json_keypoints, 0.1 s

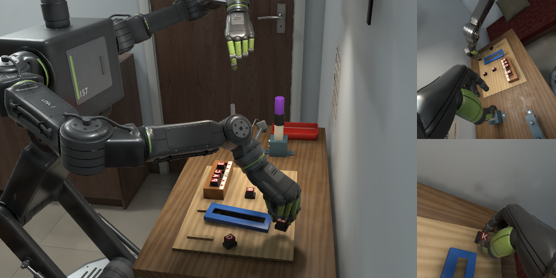R 651 -140 52, 1 0 -100, 98 -18 1, 4, tips 15 33 124, 16 61 125, 7 44 65, -10 41 58, -21 41 52. L 427 217 283, -1 1 -100, -34 94 1, 20, tips 15 -22 124, 15 -71 125, 7 -43 74, -10 -40 66, -21 -39 60. Base. Camera 807 -883 625, -35 82 -44, 93 37 -5
{"right": {"points": [649.5, -140.7, 172.0, 638.7, -138.3, 51.9, 662.6, -142.6, 52.1], "thumb": [14.7, 33.2, 124.2], "index": [16.4, 60.7, 125.2], "middle": [6.8, 44.2, 65.3], "ring": [-9.6, 40.8, 57.5], "little": [-21.4, 40.9, 52.4]}, "left": {"points": [427.8, 215.5, 402.7, 420.4, 235.3, 282.9, 434.0, 198.0, 282.5], "thumb": [14.8, -22.4, 123.9], "index": [15.0, -70.9, 125.3], "middle": [6.6, -43.1, 73.7], "ring": [-9.8, -39.9, 66.2], "little": [-21.0, -38.9, 59.6]}, "base": [0.0, 0.0, 0.000]}

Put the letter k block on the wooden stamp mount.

{"right": {"points": [627.2, -121.7, 202.0, 619.4, -117.4, 82.0, 637.1, -126.7, 82.1], "thumb": [18.0, 60.8, 112.6], "index": [20.3, 34.5, 113.4], "middle": [6.8, 44.1, 63.1], "ring": [-10.1, 41.3, 56.9], "little": [-21.2, 41.1, 51.8]}, "left": {"points": [426.9, 215.9, 403.1, 419.6, 235.5, 283.2, 433.2, 198.3, 282.9], "index": [15.0, -70.7, 125.3], "middle": [6.6, -43.3, 73.5], "ring": [-9.9, -40.2, 65.6], "little": [-21.5, -39.0, 59.1]}}
